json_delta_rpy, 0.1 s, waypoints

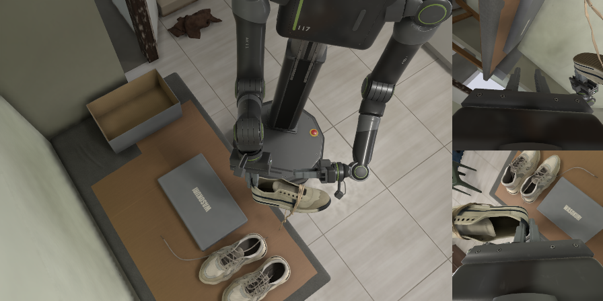R 559 -127 325, 36 19 -92, -3 -98 -21, 7. L 432 28 144, 20 -97 -11, 57 2 82, 30. Camera 902 -157 1381, -38 -6 -92, -19 98 2

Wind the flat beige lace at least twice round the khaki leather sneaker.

{"right": {"position": {"x": 0.0, "y": 0.2, "z": 0.3}, "rotation": {"roll": 0.4, "pitch": -0.1, "yaw": 0.0}, "grip": 0.00}, "left": {"position": {"x": -2.3, "y": 7.6, "z": 0.4}, "rotation": {"roll": 0.1, "pitch": -0.3, "yaw": 0.0}}}
